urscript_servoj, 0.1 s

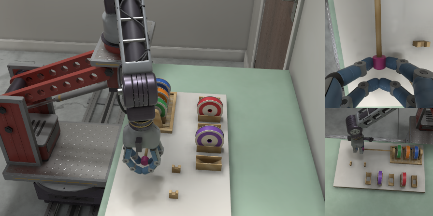R joints 76 48 81 0 52 -75, 446 -637 85, 0 1 -100, 100 0 0, 14, tips 18 -14 146, 18 16 146, -18 6 143, -18 -5 143. Torso joints 404. Base. Camera 572 -1351 862, -8 78 -63, 100 10 -1
servoj([1.3212, 0.8353, 1.4057, -0.0006, 0.9156, -1.3169])
rq_move(226)
set_thumb([0.018, -0.014, 0.146])
set_index([0.018, 0.016, 0.146])
set_middle([-0.018, 0.006, 0.143])
set_ring([-0.018, -0.005, 0.143])
set_torso([0.404])
set_base([0.000, 0.000, 0.0000])

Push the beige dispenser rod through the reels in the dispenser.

servoj([1.3148, 0.8028, 1.4723, 0.0013, 0.8878, -1.3117])
rq_move(255)
set_thumb([0.018, 0.004, 0.138])
set_index([0.018, -0.009, 0.135])
set_middle([-0.018, -0.008, 0.135])
set_ring([-0.018, 0.009, 0.136])
set_base([0.000, 0.000, 0.0001])
